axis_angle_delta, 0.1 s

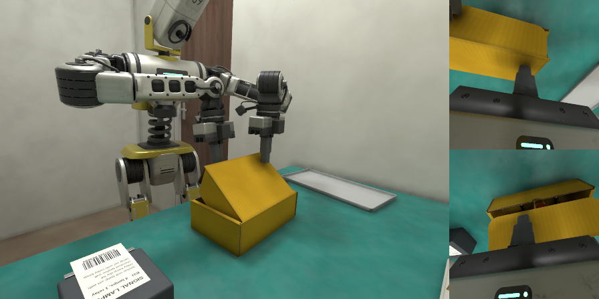R 418 -15 946, 17 3 -98, -16 99 0, 0. L 470 111 965, 0 0 -100, -16 99 0, 0. Base. Camera 906 -374 1129, -77 60 -22, 61 79 3

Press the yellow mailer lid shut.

right position: 0.2 0.1 -1.9; rotation: 0.12 -0.83 -0.54 0.1
left position: -0.1 0.0 -1.3
base: 0.0 0.0 0.0
